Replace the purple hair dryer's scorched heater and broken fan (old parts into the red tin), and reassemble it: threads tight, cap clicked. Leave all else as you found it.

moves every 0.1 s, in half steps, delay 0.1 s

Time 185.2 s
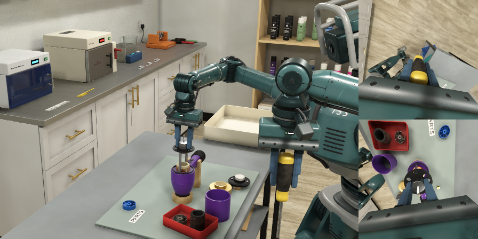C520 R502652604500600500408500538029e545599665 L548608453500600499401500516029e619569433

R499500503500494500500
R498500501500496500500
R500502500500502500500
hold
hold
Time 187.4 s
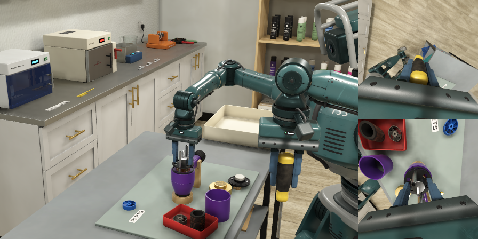C520 R502666604500600500408500538043e544602665 L548608453500600499401500516029e619569434

R500446500
R492430498
R478428494500500500504
R445452482
R411480471500500500504e450478443
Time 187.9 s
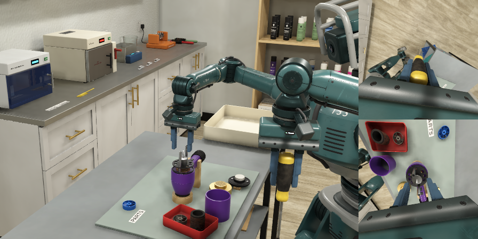C520 R500652603500600500408500538047e544599664 L549608453500600499401500516029e619569434

R391496464
R383500461500498500504
R383510461
R387526464
R408560469
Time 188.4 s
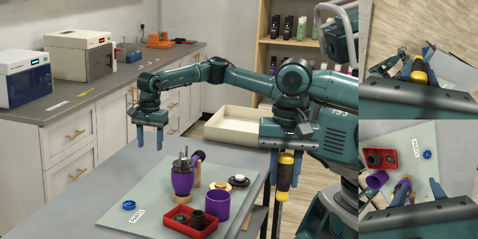C520 R471650594501600499407501537055e528596643 L548608453500600499401500516029e619569433

R433592477
R463614491
R486624499
R498622501
R500608500
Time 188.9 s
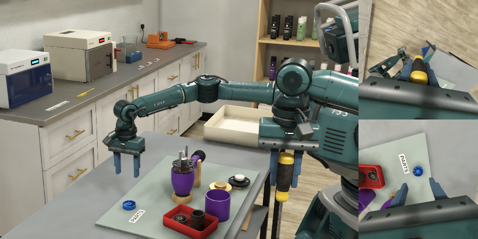C520 R456674589501600500407501537055e521608625 L548608453500600499401500516029e619569433

R500576500
R500544500
R500520500
R500510500
hold
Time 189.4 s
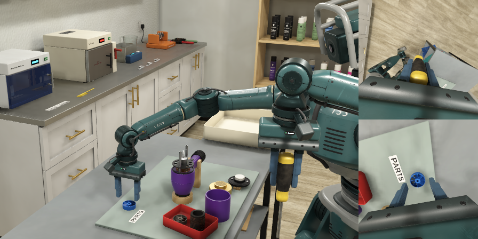C520 R456693589500600500407500537055e521617621 L548608453500600499401500516029e619569433

hold
R500500500
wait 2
R504522503
R506542503
R505538502
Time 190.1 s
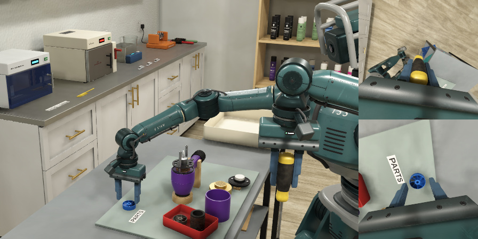C520 R457696590500600500407500537055e521618621 L548608453500600499401500516029e619569433

R502520499
R500508500
R500504500
hold
R500500500500500500497
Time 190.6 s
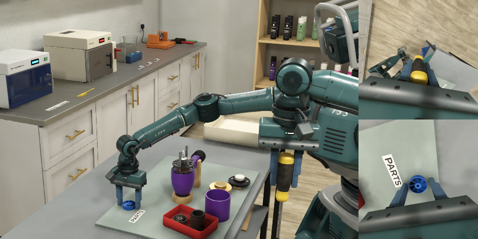C520 R457701590500600500407500537055e521621620 L548608453500600499401500516029e619569433

R500498500500500500497
R500498500500500500497
hold
R500500500500500500497
hold
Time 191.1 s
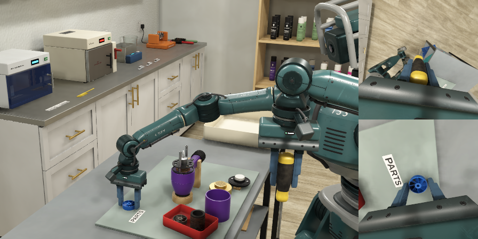C520 R457701590500600500407500537047e521621620 L548608453500600499401500516029e619569433

R500500500500500500497
hold
R500500500500500500497
hold
R500500500500500500497
R500500500500500500497
R500500500500500500497
R500500500500500500497
R500500500500500500497
R500496500500500500497
R500472500500500500497
R500440500500500500497
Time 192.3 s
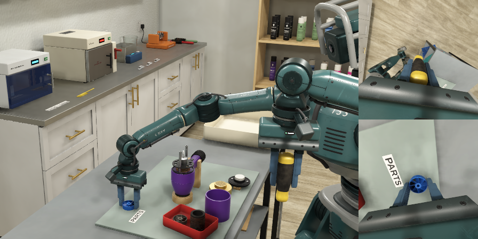C520 R457700590500600500407500537044e521621620 L548608453500600499401500516029e619569433

R501406502500500500497e496444525
R501384502500500500497
R501374502500500500497
R503372501502500499497
R500376500502500499497
